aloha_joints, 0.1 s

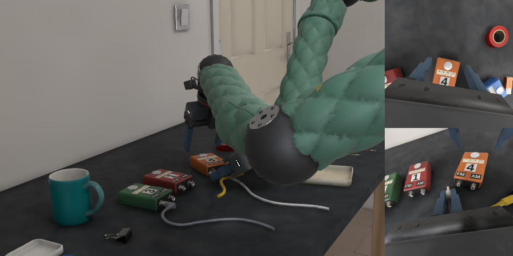R joints 88 23 -130 106 -164 77 127, 806 -70 21, 83 -14 -54, -17 -99 0, 11. L joints 57 9 -67 77 -134 76 20, 889 -172 64, 30 -24 -92, -63 -77 0, 80. Torso joints 769. Camera 355 979 416, 43 -87 -24, -90 -43 -4
[1.003, 0.155, -1.165, 1.347, -2.337, 1.322, 0.355, 0.72, 1.537, 0.396, -2.266, 1.843, -2.869, 1.338, 2.218, 0.10, 0.769]

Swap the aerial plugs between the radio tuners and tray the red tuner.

[1.002, 0.158, -1.164, 1.350, -2.337, 1.322, 0.356, 0.72, 1.536, 0.394, -2.264, 1.842, -2.867, 1.339, 2.217, 0.00, 0.769]
